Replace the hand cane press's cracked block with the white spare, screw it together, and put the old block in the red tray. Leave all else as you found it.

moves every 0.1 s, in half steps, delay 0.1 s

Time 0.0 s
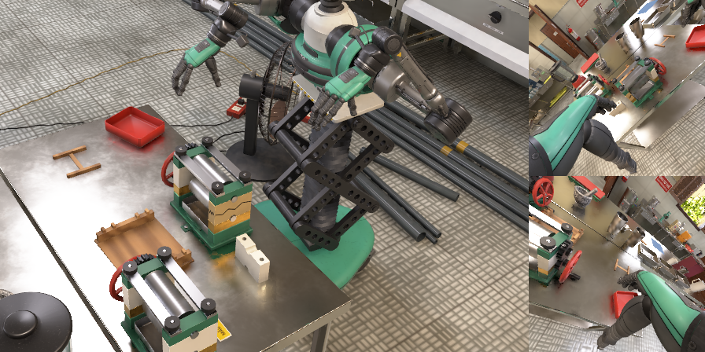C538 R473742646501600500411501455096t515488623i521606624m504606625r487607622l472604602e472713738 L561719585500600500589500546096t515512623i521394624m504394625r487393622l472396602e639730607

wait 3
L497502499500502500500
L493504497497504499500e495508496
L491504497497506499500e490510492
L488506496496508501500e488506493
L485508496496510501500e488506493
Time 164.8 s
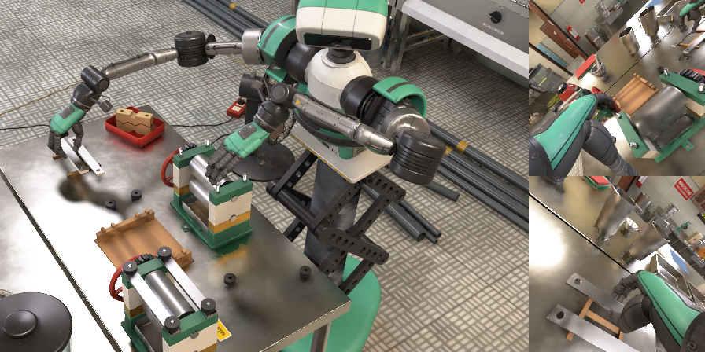C538 R390778617500600501420500440018t515529624i524562625m506562625r490542557l478542551e464735695 L509742556499600500591501541096t515522618i521385618m504384619r487383616l472387596e605701519

R579422457 L595500437500518500500
R578422458 L593504438499518498500
R579424460 L593514441499518498500
R579422460 L589528443499520498500
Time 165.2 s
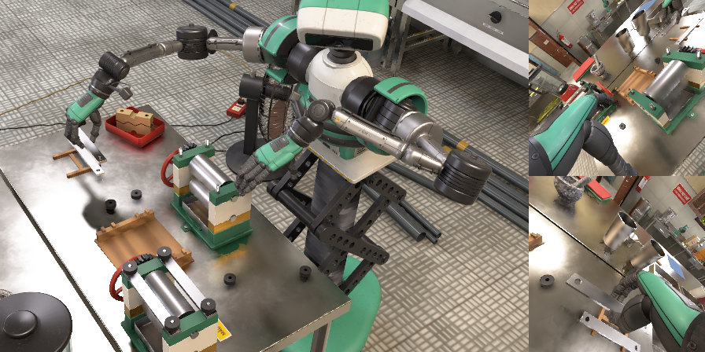C538 R406762608500600501420500441018t515529624i524562625m506562625r490542556l478542551e464731696 L528743543498600500596501528096t515522618i521385618m504384619r487383616l472387596e632714523

R579422457e492474481 L576554452501520497500
R578422455 L562578459501520497500e575556556
R581426456 L547596469499520498500e559548550
R583434455 L538602475497518499500
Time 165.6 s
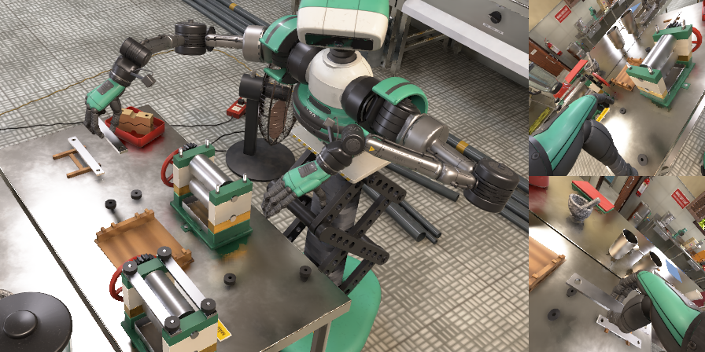C538 R420749600500600501420500441018t515529624i524562625m506562625r490542556l478542551e462727691 L540754535499600501599501516096t515522618i521385618m504384619r487383616l472387596e649726534

R588444451 L533598478499516498500
R594460450 L533590481499514498500
R599476447 L526570485499512498500
R601490445e497490445 L518548491500508500500
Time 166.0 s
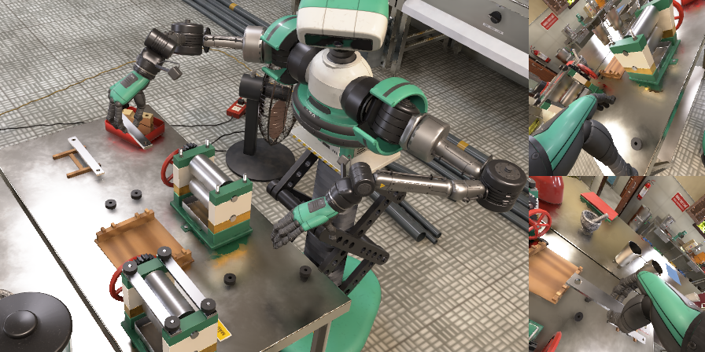C538 R438739590500600501420500441018t515529624i524562625m506562625r490542556l478542551e461724681 L546774531500600500600500505096t515522618i521385618m504384619r487383616l472387596e655728540

R602496444e499490441 L508524494500504500500
R601498445e502490434
R602498444e506492426
R602500447e511492423
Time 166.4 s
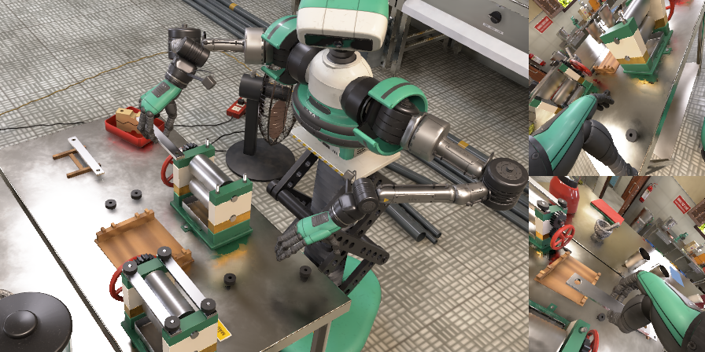C538 R459738579500600501419500441018t515529624i524562625m506562625r490542556l478542551e461722668 L548778530500600500600500502096t515522618i521385618m504384619r487383616l472387596e656729541

R596502449e515492425
R583510455e516496434
R555522471e511506459
R527532487e504514485
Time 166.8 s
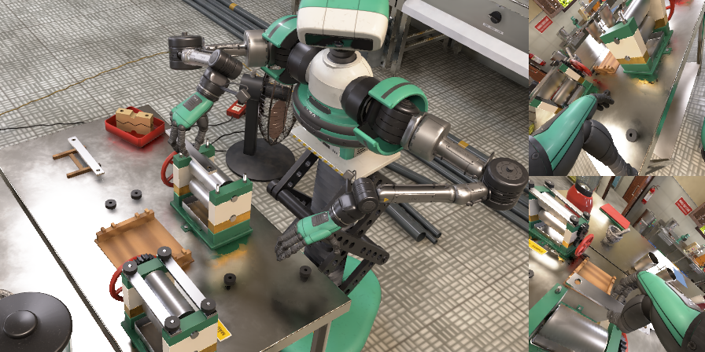C538 R477740568500600501420500441018t515529624i524562625m506562625r490542556l478542551e464722655 L548778530500600500600500502096t515522618i521385618m504384619r487383616l472387596e656728541

R506524498
hold
hold
hold
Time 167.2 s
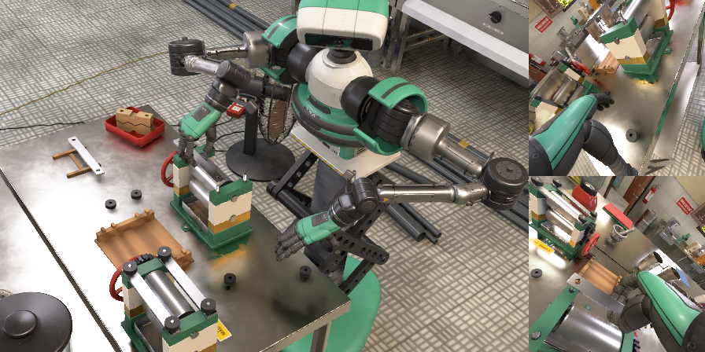C538 R479744568500600501419500441018t515529624i524562625m506562625r490542556l478542551e464723655 L548778530500600500600500502096t515522618i521385618m504384619r487383616l472387596e656728541

hold
Lt500499501i501501502m500500501r500502501
Lt500496502i501504503m501503502r500519503l500508505
Lt500493504i502508505m502506504r501558492l503540511
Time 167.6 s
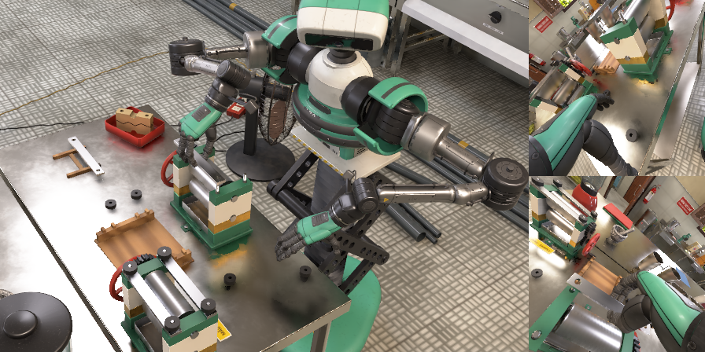C538 R479744568500600501420501441018t515529624i524562625m506562625r490542556l478542551e464723655 L548778530500600500600500502096t515521619i522386620m504385620r487390618l472389598e656728541

Lt500492504i502508504m502508504r502570462l506567491
Lt500494503m501506503r502547451l506560461
Lr502516463l507530457
Lr501502485l502505476
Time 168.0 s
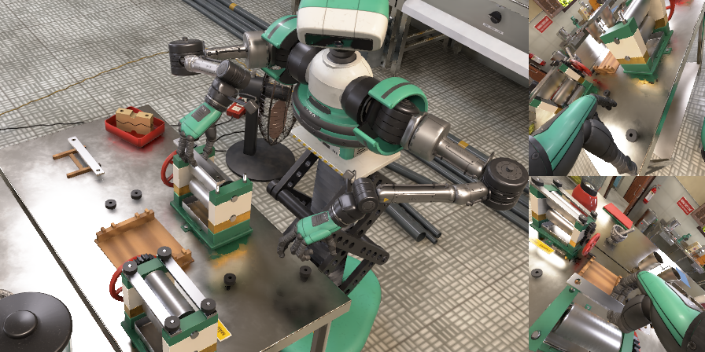C538 R479744568500600501420501441018t515529624i524562625m506562625r490542556l478542551e464723655 L548778530500600500600500502096t515513623i524393624m506393624r489459576l479461576e656728541

Lm500501501l500500493
Lr500500498
Lr500500498l500500498
hold
Ll500500498
hold
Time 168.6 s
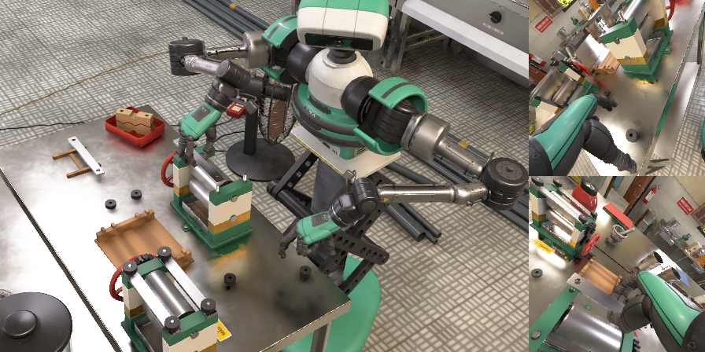C538 R479744568500600501420501441018t515529624i524562625m506562625r490542556l478542551e464723655 L548778530500600500600500502096t515512623i524394624m506394625r490460566l479461560e656728541

hold
Ll500499499
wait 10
R501508502
R501520502
R501524502t502527490i497485495m500488495r500501499
R500516500
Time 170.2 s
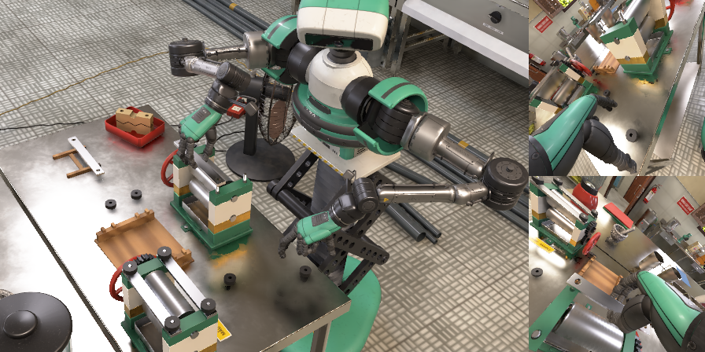C538 R479747568500600501420501441018t515529624i524562625m506562625r490542556l478542551e464725656 L548778530500600500600500502096t515512623i524394624m506394625r490460566l478461560e656728541

R500508500499502498500
hold
hold
hold
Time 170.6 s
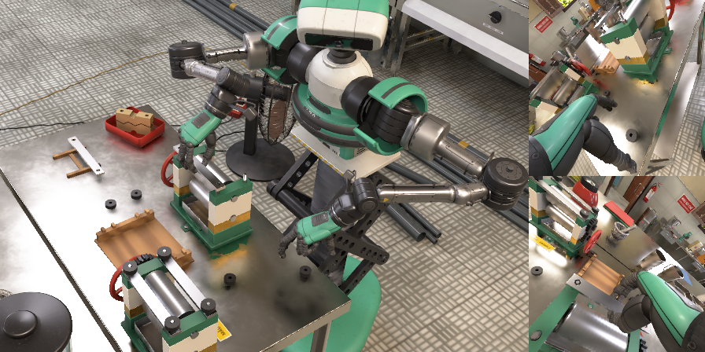C538 R479749568501600500419501441018t514529624i523562625m506563625r490543556l478542551e464726656 L548778530500600500600500502096t515512623i524394624m506394625r490460566l478461560e656728541

hold
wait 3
R501500502
R501510502
R500520500
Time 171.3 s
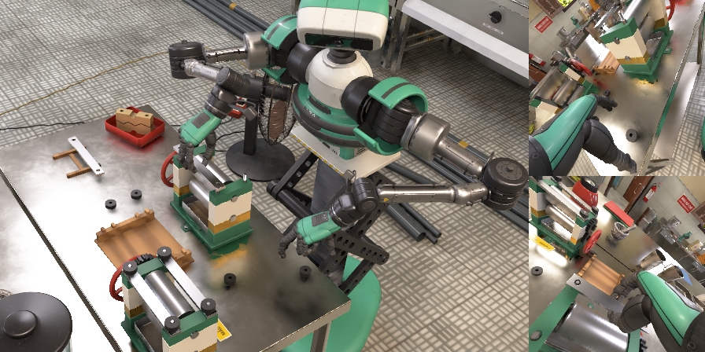C538 R479750568501600500419501441018t514529624i523562625m506563625r490543556l478542551e464726656 L548778530500600500600500502096t515512623i524394624m506394625r490460566l478461560e656728541

R500524500
R500520500
R501512502
hold
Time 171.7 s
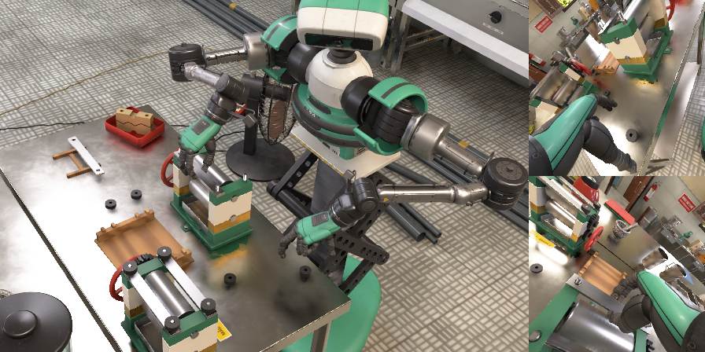C538 R479754568501600500419501441018t514529624i523562625m506563625r490543556l478542551e464728657 L548778530500600500600500502096t515512623i524394624m506394625r490460566l478461560e656728541

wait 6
R500502500t503522493i499488496m500490496
Rt501508498i500495499m500496499
Rt500499500i500501500m500501500
Ri499501500
Rt500499500i499502500m500502500
Rt500498500i500502500m500502500
Rt500495500i500506500m500505500r500500501l500500501
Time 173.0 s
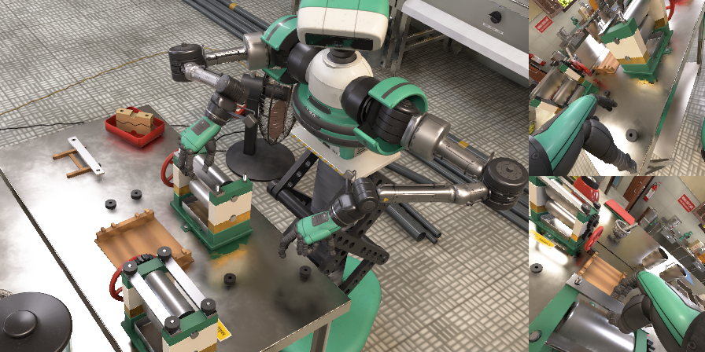C538 R479754568501600500419501441022t514528624i523565626m506565625r490543556l478542551e464728657 L548778530500600500600500502096t515512623i524394624m506394625r490460566l478461560e656728541

Rt500493501m500505500r500498504l501498503
Rt501493501i501504500r500499503l501498505
Rt501492501r500498506l500499504
R501498502t501492501l500499502
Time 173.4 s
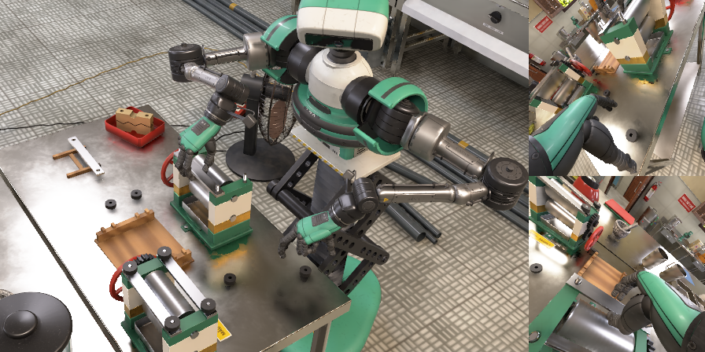C538 R479754568501600500419501441029t514526624i523570626m506570625r490541560l479540556e464728657 L548778530500600500600500502096t515512623i524394624m506394625r490460566l478461560e656728541

R503482501t501492501r500500504l500500502
R501460502t501491501r500500502
R494438506t500497501r500500502l500500502
R483432514t500503500r500500502e496464508
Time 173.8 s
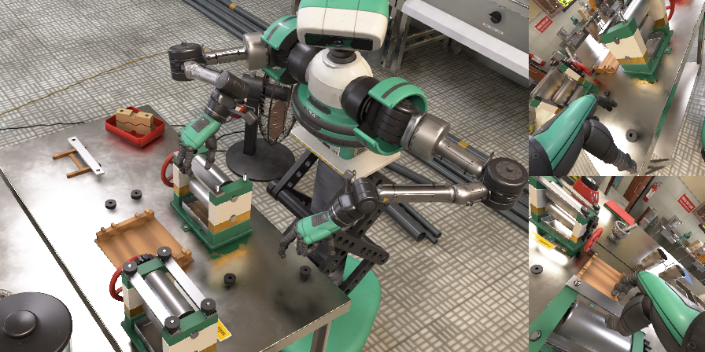C538 R479749568501600500419501441037t515518625i524571626m506570625r490540564l478540557e464726656 L548778530500600500600500502096t515512623i524394624m506394625r490460566l478461560e656728541

R454450533t500505500l500500501
R424476552l501500501
R407494566
R405498570
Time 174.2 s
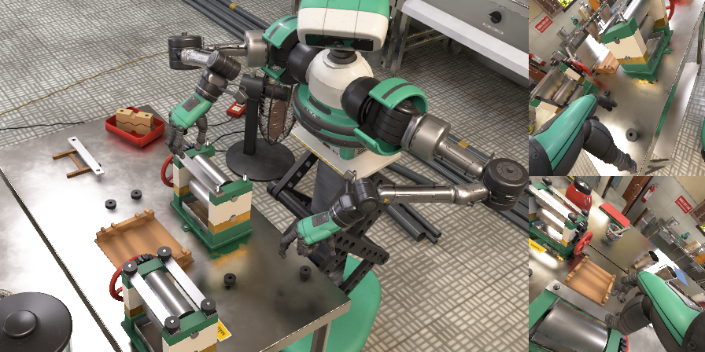C538 R468741575501600500419501441033t516522625i524571626m506570625r490541566l479539559e461723668 L548778530500600500600500502096t515512623i524394624m506394625r490460566l478461560e656729541

R405500567501500502500e495504587
R409500565e500500584
R408502563
R406508565
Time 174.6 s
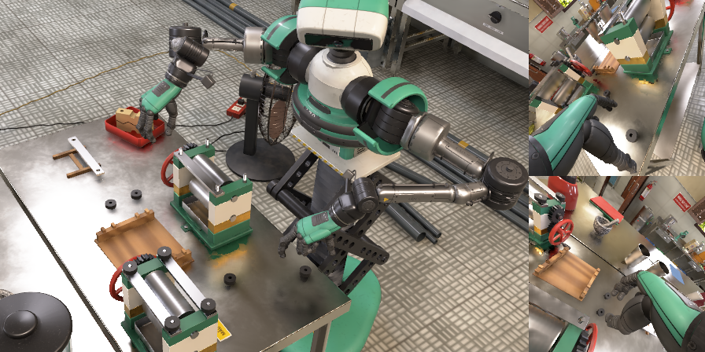C538 R449741589501600501419501441032t516523625i524571626m506570625r490541566l479539559e461724684 L548778530500600500600500502096t515512623i524394624m506394625r490460566l478461560e656728541

R409522565 L500500500
R412536563
R419552559
R421560555
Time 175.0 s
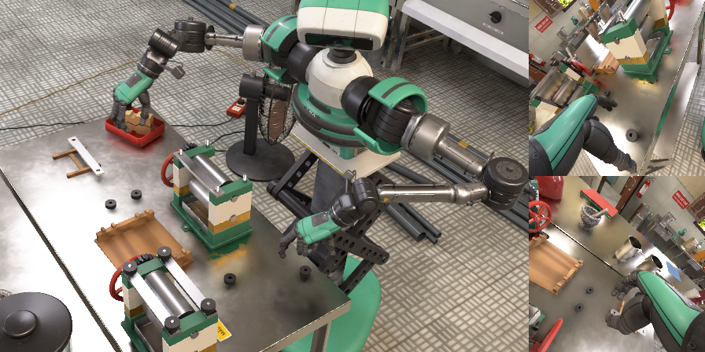C538 R428748604501600501419501441032t516523625i524571626m506570625r490541566l479539559e464727697 L548778530500600500600500502096t515512623i524394624m506394625r490460566l478461560e656728541

R423564554
R423566554
R424568552e514504536
R425566554e512504528
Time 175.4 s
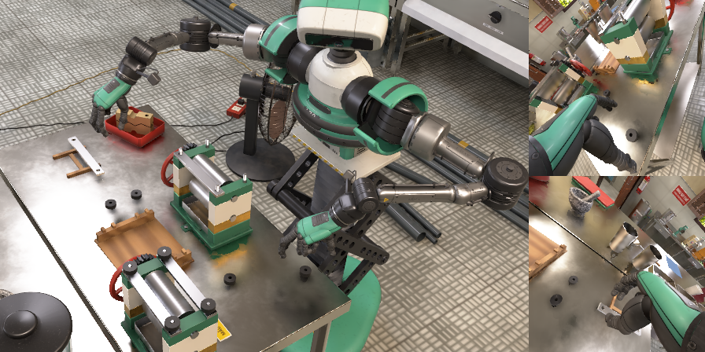C538 R413762615501600501419501441032t516523625i524571626m506570625r490541566l479539559e467730705 L548778530500600500600500502096t515512623i524394624m506394625r490460566l478461560e656728541

R425564554
R426568551
R433568547
R443568540
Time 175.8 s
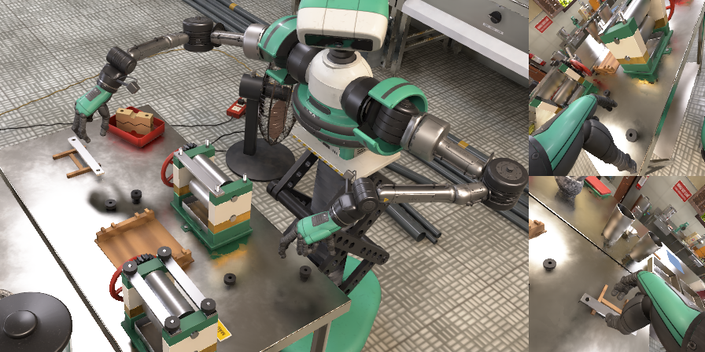C538 R398775626501600501419501441032t516523625i524571626m506570625r490541566l479539559e468733707 L548778530500600500600500502096t515512623i524394624m506394625r490460566l478461560e656729541

R465560523
R485548510
R498528501
hold
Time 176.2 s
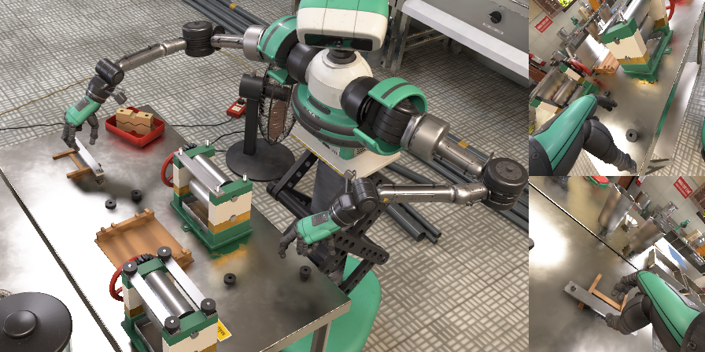C538 R393785629501600501419501441032t516523625i524571626m506570625r490541566l479539559e468735707 L548778530500600500600500502096t515512623i524394624m506394625r490460566l478461560e656729541

hold
hold
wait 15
R501516502
R501534502
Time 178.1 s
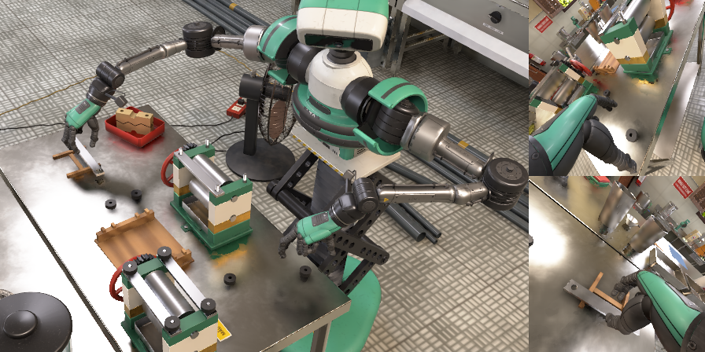C538 R393786629500600501419501441032t516523625i524571626m506570625r490541566l479539559e468736707 L548778530500600500600500502096t515512623i524394624m506394625r490460566l478461560e656729541

R501540502
R500530500
R500518500
hold
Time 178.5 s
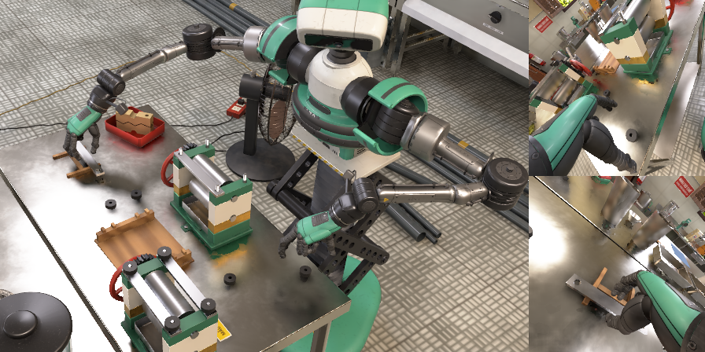C538 R393793629501600501419501441032t516523625i524571626m506570625r490541566l479539559e469738706 L548778530500600500600500502096t515512623i524394624m506394625r490460566l478461560e656729541

hold
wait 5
Rt499502500i500497500m500498500
Rt499506500i500494500m500495500
Ri500494500m500495500
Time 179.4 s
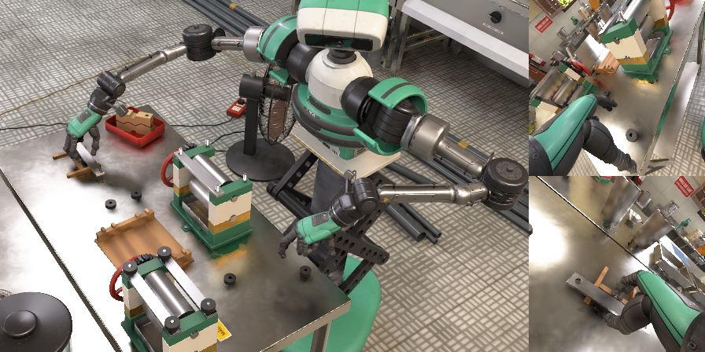C538 R393793629501600501419501441030t515524625i524569626m506569625r490541566l479539559e469738706 L548778530500600500600500502096t515512623i524394624m506394625r490460566l478461560e656729541

Rt500506500i500493500m500495500
Rt500501500i500493500m500495500
Ri500498500m500495500
Rt501510497i499494498m500496498
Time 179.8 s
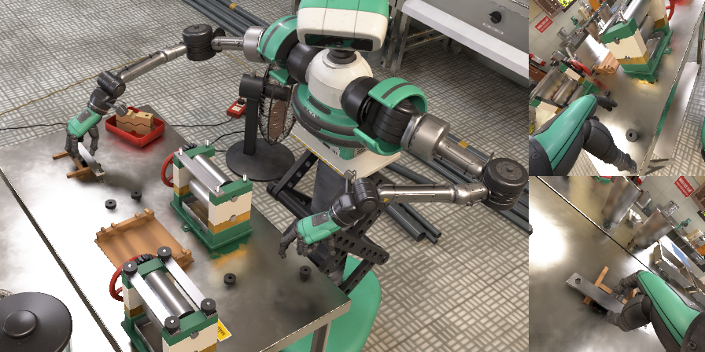C538 R393793629500600501419501441021t515527625i524563627m506563626r490541566l479539559e469738706 L548778530500600500600500502096t515512623i524394624m506394625r490460566l478461560e656729541

Rt502522493i498490496m499493496r500500497l500500498
Rt504531488i498485494m499489494
Rm499488494r500500497l500500497
R500498500r500500497
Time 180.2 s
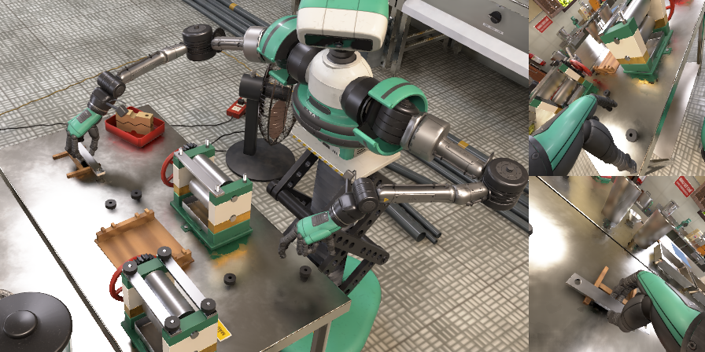C538 R393793630501600501419501441018t515529624i524562626m506563625r490541563l479539557e469738707 L548778530500600500600500502096t515512623i524394624m506394625r490460566l478461560e656729541

R502480499t503529489l501501498
R503458498r500500497l501501498
R521434491
R544422480t504529489r500500497l500500498
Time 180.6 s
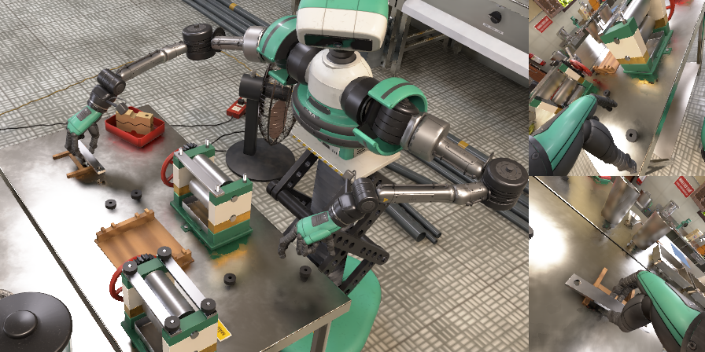C538 R394788629500600501419501441018t514529624i525562626m506563625r491541560l479540554e469736708 L548778530500600500600500502096t515512623i524394624m506394625r490460566l478461560e656729541

R566416469
R577418464r499501498l500500498e502472513
R584422461
R584422461
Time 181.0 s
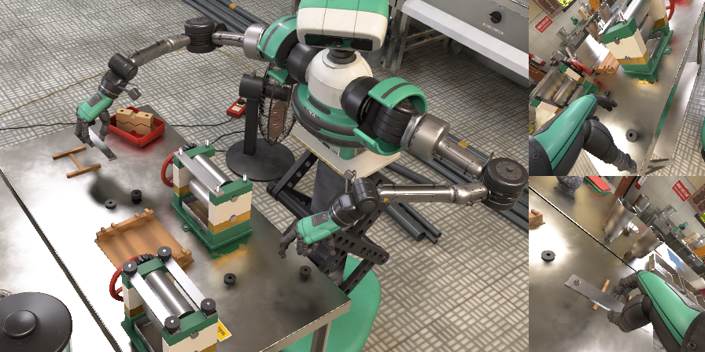C538 R409770622500600501419500441018t514529624i525562626m506563625r490541557l479540552e469731710 L548778530500600500600500502096t515512623i524394624m506394625r490460566l478461560e656729541

R583424459i496485495r500501499l500501499
R582424460
R583422459
R583422459i498484494r500501499
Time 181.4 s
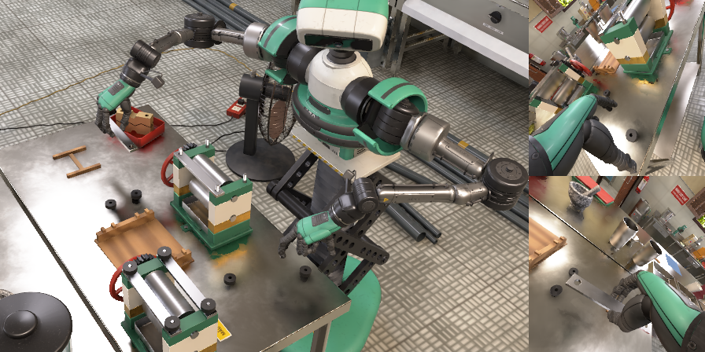C538 R426755614500600501419500441018t514529624i523563626m506563625r490542557l478541551e467728707 L548778530500600500600500502096t515512623i524394624m506394625r490460566l478461560e656729541

R585426458
R588430459
R593442455
R598458452e482482444
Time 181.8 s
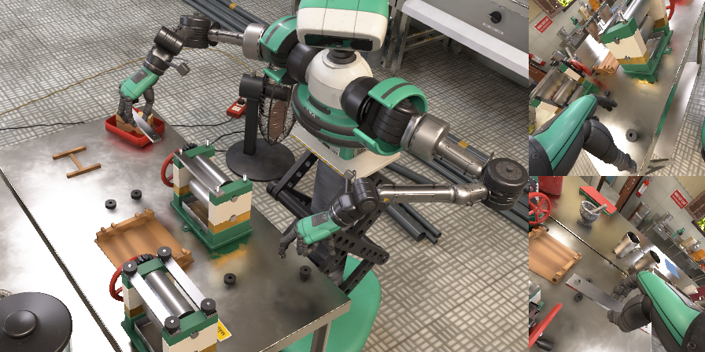C538 R441743606500600500419500441018t514529624i523562626m506563625r490543556l478541551e464726698 L548778530500600500600500502096t515512623i524394624m506394625r490460566l478461560e656729541

R604476450
R606488449
R606496449
R606498449e493480421
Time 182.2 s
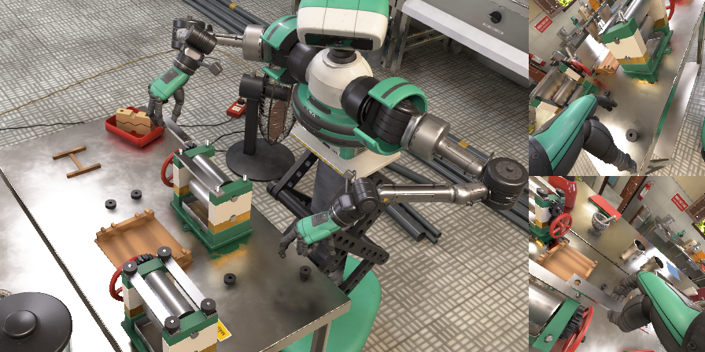C538 R462739596500600501419500441018t514529624i523562626m506563625r490543556l478541551e461723684 L548778530500600500600500502096t515512623i524394624m506394625r490460566l478461560e656728541

R607498448500498500500e498456425
R607498448e505436425
R601502453e512434427
R592508458e518436433
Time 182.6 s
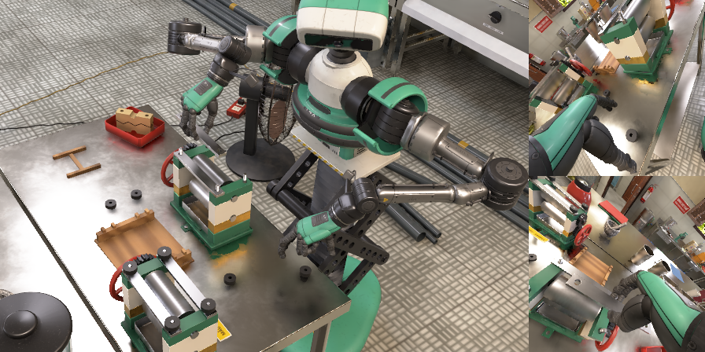C538 R486739584500600501419500441018t514529624i523562626m506563625r490543556l478541551e462712668 L548778530500600500600500502096t515512623i524394624m506394625r490460566l478461560e656728541

R564520470e514462452
R533530485e506490477
R509526496
hold
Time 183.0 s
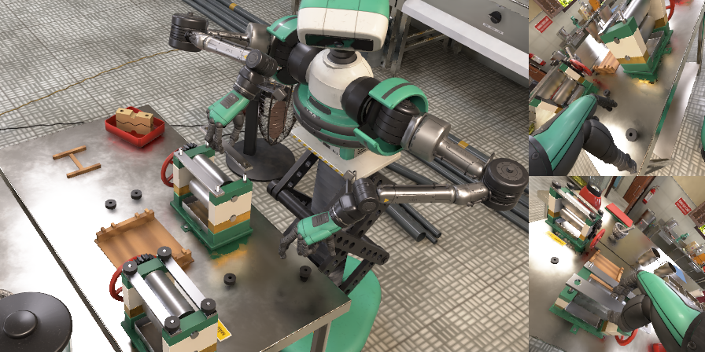C538 R495744579500600501419500441018t514529624i523562626m506563625r490543556l478541551e464708661 L548778530500600500600500502096t515512623i524394624m506394625r490460566l478461560e656728541

hold
hold
hold
hold
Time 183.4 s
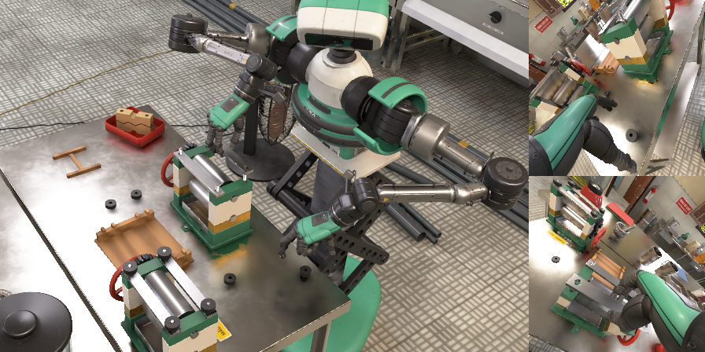C538 R495744579500600501419500441018t514529624i523562626m506563625r490543556l478541551e464708661 L548778530500600500600500502096t515512623i524394624m506394625r490460566l478461560e656728541

hold
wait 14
R500500500
R500508500499502498500
R500518500498502497500
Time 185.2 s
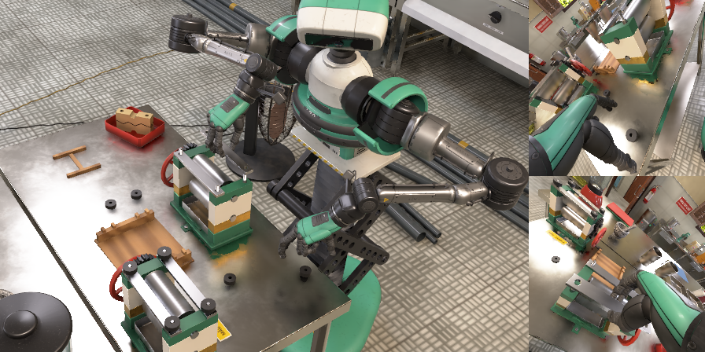C538 R495746579501600500419501441018t514529624i523562626m506563625r490543556l478541551e463709661 L548778530500600500600500502096t515512623i524394624m506394625r490460566l478461560e656728541

R498520501
R498518501
R500508500
hold
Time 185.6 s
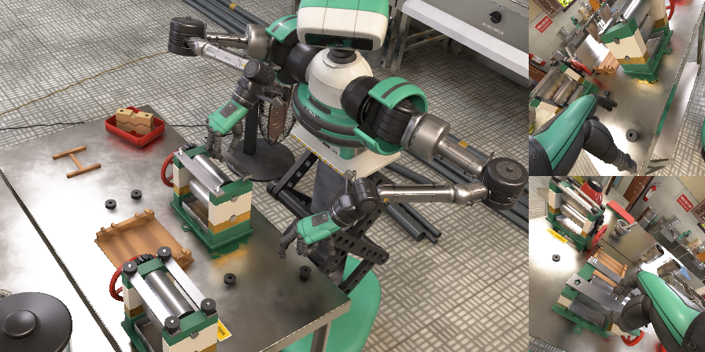C538 R495749579501600500419501441018t514529624i523562626m506563625r490543556l478541551e463711662 L548778530500600500600500502096t515512623i524394624m506394625r490460566l478461560e656728541

hold
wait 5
R500500500
R500510500
R501522502
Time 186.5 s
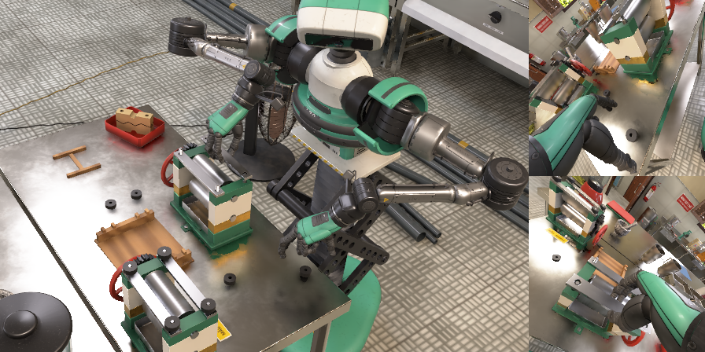C538 R495750579501600500419501441018t514529624i523562626m506563625r490543556l478541551e463711662 L548778530500600500600500502096t515512623i524394624m506394625r490460566l478461560e656728541

R501524502
R501520502
R500510500
hold
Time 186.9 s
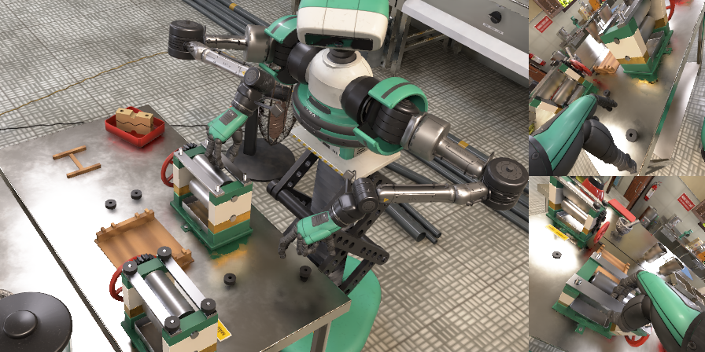C538 R495754579501600499419501441018t514529624i523562626m506563625r490543556l478541551e463714662 L548778530500600500600500502096t515512623i524394624m506394625r490460566l478461560e656728541

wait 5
Rt503528490m500489496 L500502500t500497501i500503501
R500502500t501514496i499492497m500495498 L500514500t500489502i500510502m500506500
Rt500499500i500501500m499500500 L500528500t500484501i500515501m500512500e500504500
R500500500m500501500 L500536500t500486500i500512500m500511500e500506500
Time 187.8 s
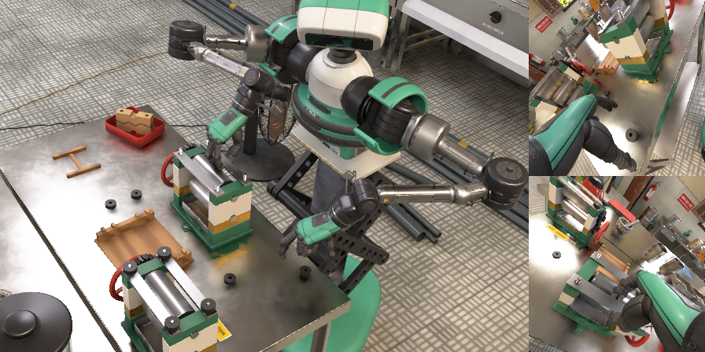C538 R495754579501600499419501442019t514529624i523563626m506563625r490543556l478541551e463714662 L548780530500600500600500502091t515505625i524401626m506398625r490460566l478461560e656728541

Rt500499500i500501500m500501500 L500534500t500490500i500509500m500512500
Rt500499500i500502500m500502500 L500520500t500489500i500511500m500512500
R500496500t500498500i500504500m500503500 Lt500486500i500511500m500512500
R500478500t501495500i500509500m500508500r500498503l500498502 Lt500494500i500510500m500512500
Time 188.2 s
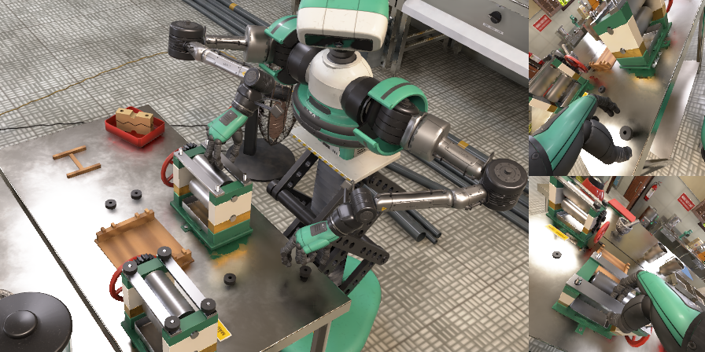C538 R495754579501600500419501441024t514526625i523565625m506565625r490543556l478541551e463714662 L548786530500600500600500502055t515487624i523419626m506416626r490460566l478461560e655729541

R498456501i500509500r500498506l500498505e503478501 Lt500497500i500505500m500505500
R494436502500498500500t501498500i500504500m500503500r500498506l501498505e503470505 Lt500498500i500504500m500505500
R484430501500494500500r500500502l500500502e501470516 Lt500497500m500504500
R447448499500480500500i500498500r500500502l500500502e494490545 Lt500499500i500503500m500502500
